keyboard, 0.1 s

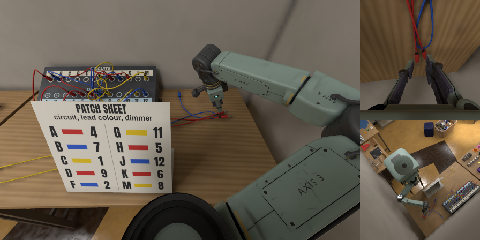R 171 407 464, 37 91 20, -9 -18 98, 28. Base. Head -2 47. Camera 1311, 0 73 68, 100 0 0

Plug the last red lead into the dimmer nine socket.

> d2 f2 l1
